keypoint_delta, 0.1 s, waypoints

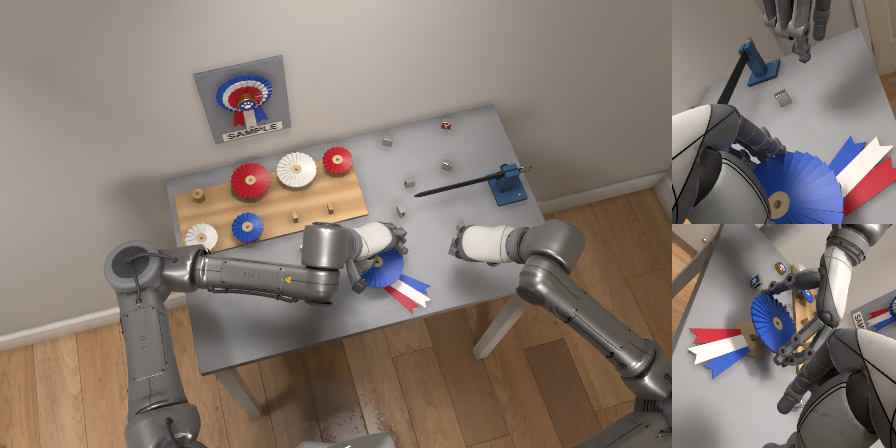R 257 1216 498, 2 95 33, -99 -4 16, 16, tips 15 28 134, 16 74 136, 7 47 80, -11 44 71. L 81 1267 494, 8 99 -8, -77 1 -64, 104, tips 9 11 132, 25 -111 135, 7 -110 135, -12 -108 131. Base. Camera 1328, -1 91 42, 100 1 0

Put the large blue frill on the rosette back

R500499500503501499494500500t500500500i500500500m500500500r500500500 L505519497512500508491499491t500494501i500499499m500504501r500503501 B499501500
